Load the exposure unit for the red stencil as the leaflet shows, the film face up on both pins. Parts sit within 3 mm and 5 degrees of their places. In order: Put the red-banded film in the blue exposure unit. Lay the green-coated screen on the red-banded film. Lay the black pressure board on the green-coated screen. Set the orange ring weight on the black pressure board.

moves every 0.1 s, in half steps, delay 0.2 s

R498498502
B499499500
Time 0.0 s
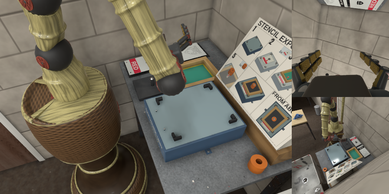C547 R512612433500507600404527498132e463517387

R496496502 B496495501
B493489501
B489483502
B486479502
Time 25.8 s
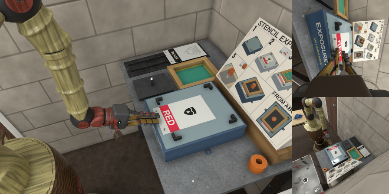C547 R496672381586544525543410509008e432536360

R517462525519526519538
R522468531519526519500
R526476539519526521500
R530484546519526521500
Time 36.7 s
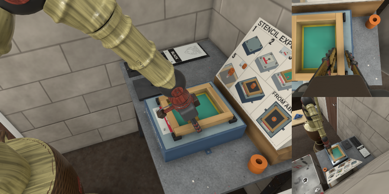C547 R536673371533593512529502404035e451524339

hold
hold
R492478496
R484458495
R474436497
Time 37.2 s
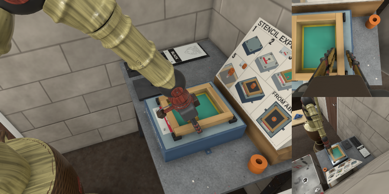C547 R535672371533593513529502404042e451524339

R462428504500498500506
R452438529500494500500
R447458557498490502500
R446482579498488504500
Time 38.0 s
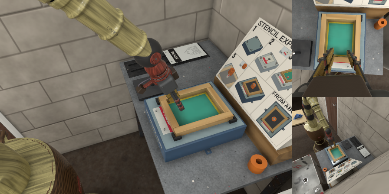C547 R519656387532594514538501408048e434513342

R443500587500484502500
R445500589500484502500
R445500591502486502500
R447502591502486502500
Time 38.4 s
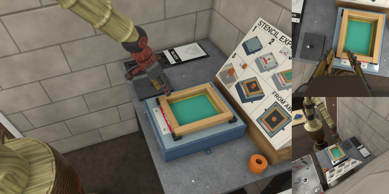C547 R506656409529594516549500413048e430514351

R449506589500486502500
R453516586500488502500
R460526582502490500500
R468536572502492500500
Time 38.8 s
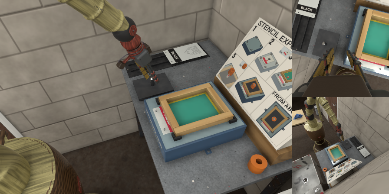C547 R495658429527595518557499418048e426517360

R479542563502494500500
R487546553
R492546542502498500500
R494534528
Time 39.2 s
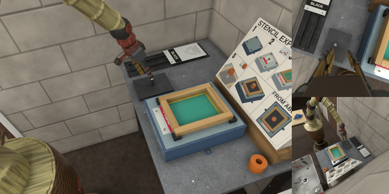C547 R489667444526595519561499421048e427523371

R497522514
R500506504
R498500498
hold
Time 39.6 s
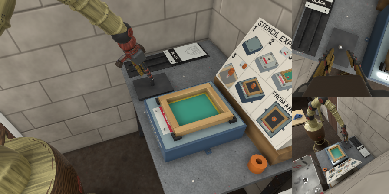C547 R489674450525595519562500421048e429530378

hold
hold
R506510500
R514524503500500502500
R516534503
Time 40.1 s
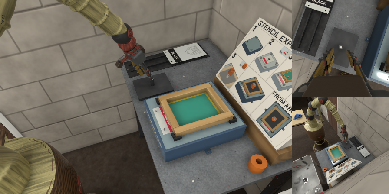C547 R489674450525595520562500421048e429530378

R516532505
R512534505
R510532507
R506528504
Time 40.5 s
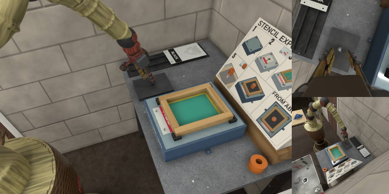C547 R492682452524595519562500421048e433536381

R504518502
R502506498
hold
hold
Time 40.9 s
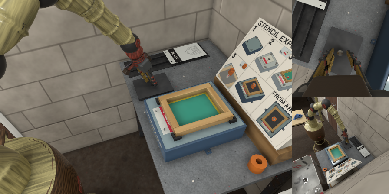C547 R494688453524595519562500421048e435541384

R498496498500500500460
R498498498500500500460
R498498498500500500460
R498496498
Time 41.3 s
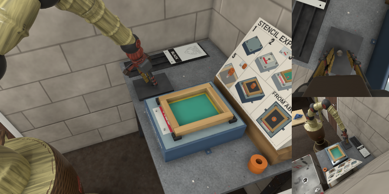C547 R494688453524595519562500421048e436541384

hold
R498496498500500498460
R498496498500500498465
hold
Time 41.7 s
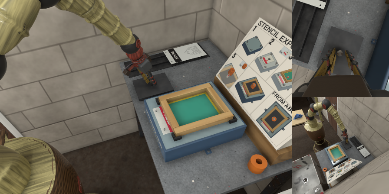C547 R494689453525595519562500421031e436541385

hold
hold
hold
hold
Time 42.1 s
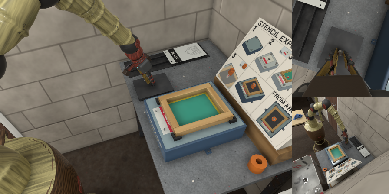C547 R494689453525595519562500421019e435541385

hold
hold
R500494496
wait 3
R498474498
R496452496
R498428496
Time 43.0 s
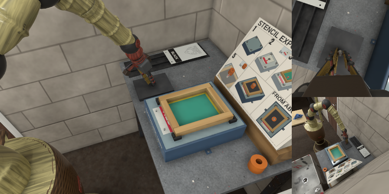C547 R494689453525595519562499421019e435541385

R500414492
R509400490
R515394485
R525398473
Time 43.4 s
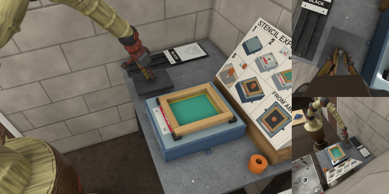C547 R494676452525595519562500421019e432534380

R536406460500498500500
R549430441
R556454423
R559476413
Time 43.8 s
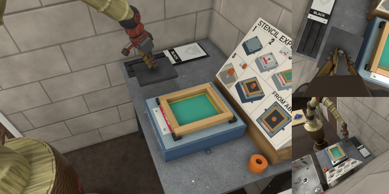C547 R499656447525595519562500422019e429523370

R559488411
R559496411
R559498411
R559498409
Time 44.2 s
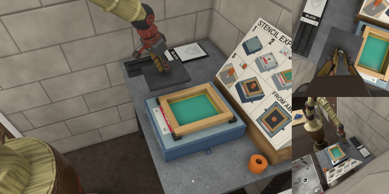C547 R512651430524595520563500422019e433520360

R557498409
R555498413500498500500
R550500419
R542502430
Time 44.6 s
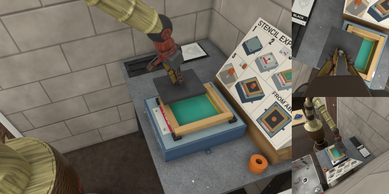C547 R525652411524595520563500422019e439519351

R531504444
R520506461
R509506474
R503500484
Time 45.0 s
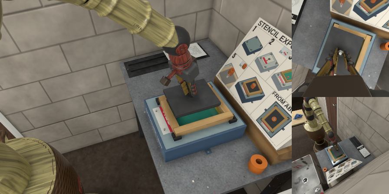C547 R534653398524595520563501423019e444521345

hold
hold
hold
hold
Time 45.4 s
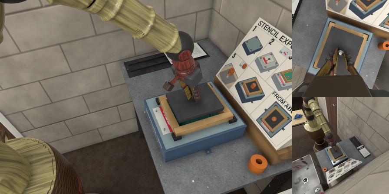C547 R536655393524595520563500423019e445521344

R502508498
R504520496500498498500
R502528496
R500526498
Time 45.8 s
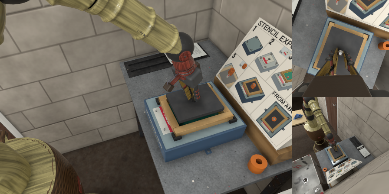C547 R536656393524595520563500423019e446522344

R498522498
R496516498
R496512496
R498508496
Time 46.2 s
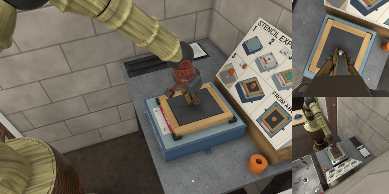C547 R537663393525595520564500423019e449525345

R498502496
Re518506507
hold
hold
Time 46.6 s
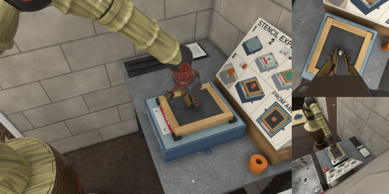C547 R537665393525595520564499423019e450526346

hold
R498494498500500500500
hold
hold
hold
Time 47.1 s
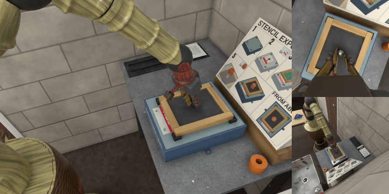C547 R536665393525595520564499423019e450526346

hold
hold
hold
hold
R498496498500500500521
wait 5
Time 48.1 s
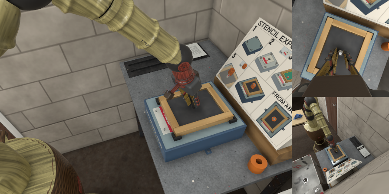C547 R536665393525595519564499423026e450526346

hold
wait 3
R498498496502500500500
R498498496502500502500
hold
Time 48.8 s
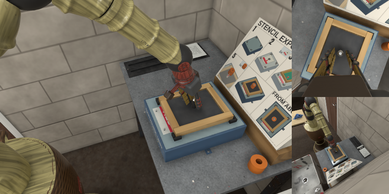C547 R536665393525595519564499423040e450526346

R498496498
hold
hold
R496486494
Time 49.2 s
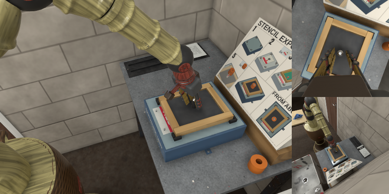C547 R536665393524595520564500423040e450526346

R491470489
R485444485
R481424481500502500540
R490418465500506500540
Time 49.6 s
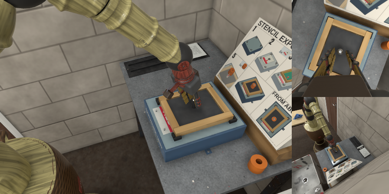C547 R536663392524595520564500423040e449524345

R505428448500512500540
R530450430500518500540
R553476417500526500540
R565494411502530500540
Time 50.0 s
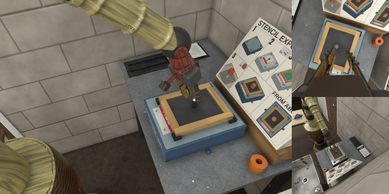C547 R534647386526595519561500420041e440516339

R565498409500532498535
R563500409500532498500
R565502411500530496500
R565514415500528496500
